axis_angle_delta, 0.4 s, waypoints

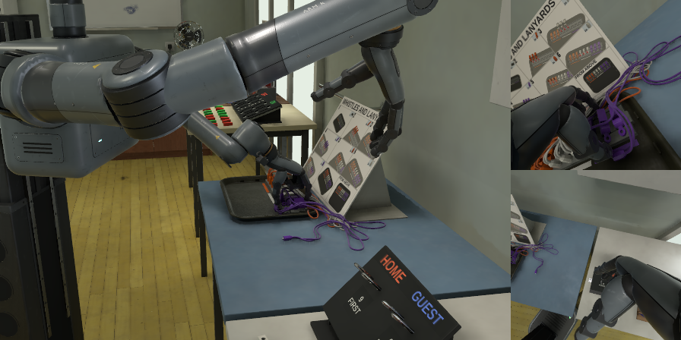R 589 -138 385, -62 24 -75, 78 15 -61, 96, tips 17 -13 122, 29 106 123, 6 107 125, -18 107 121. L 436 425 36, 5 8 -100, -88 -46 -8, 46, tips 17 -4 124, 27 -88 125, 6 -44 74, -13 -41 66. Base. Camera 597 -975 558, -18 94 -30, 98 18 -1

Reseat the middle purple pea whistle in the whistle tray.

right position: 0.0 0.0 0.0; thumb: 0.0 0.0 0.0; index: 0.0 0.0 0.0; middle: 0.0 0.0 0.0; ring: 0.0 0.0 0.0
left position: 0.2 -0.7 -0.2; rotation: 0.98 0.20 -0.02 17.8; gripper: 4.7; thumb: 0.0 0.1 0.0; index: 0.0 -0.1 0.0; middle: 0.0 0.0 0.0; ring: 0.0 0.0 0.1
base: 0.0 0.0 0.0
